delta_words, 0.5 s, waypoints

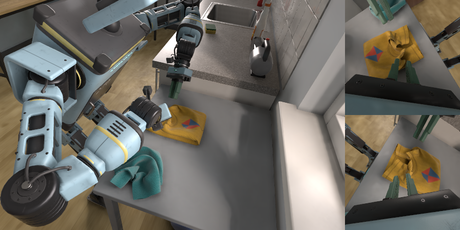R -7 557 581, 18 75 64, 89 -40 22, 19. L 48 558 739, -20 76 -61, -60 40 69, 19. Base. Camera 1437, 5 67 74, 100 -8 0

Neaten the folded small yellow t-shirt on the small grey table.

R right 30 up 19 near 6 tipnear 1 cw 9 tipleft 6 close 4 L right 22 up 20 near 9 tipaway 5 ccw 9 tipleft 4 close 3
